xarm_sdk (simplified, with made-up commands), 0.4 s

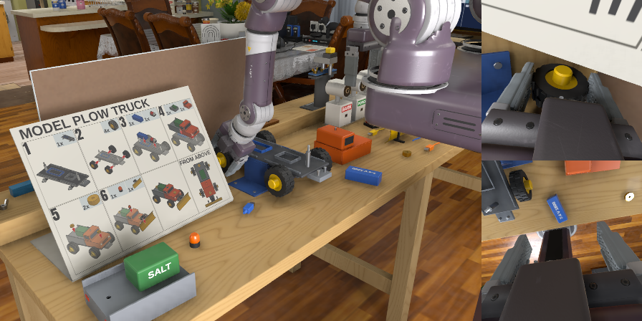R 326 -128 1068, 0 0 -100, 0 -100 0, 94. L 567 140 853, 64 -6 -77, 77 1 64, 75. Base. Camera -260 852 1329, 67 -63 -40, -69 -72 -2
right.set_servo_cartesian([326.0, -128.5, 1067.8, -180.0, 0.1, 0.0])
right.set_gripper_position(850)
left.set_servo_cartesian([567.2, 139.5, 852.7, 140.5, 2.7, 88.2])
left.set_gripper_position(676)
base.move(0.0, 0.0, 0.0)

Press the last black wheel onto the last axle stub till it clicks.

right.set_servo_cartesian([326.1, -127.1, 1067.9, -180.0, 0.1, 0.0])
left.set_servo_cartesian([567.4, 142.2, 852.6, 140.5, 2.7, 87.7])
left.set_gripper_position(830)
base.move(0.1, 0.2, 0.1)
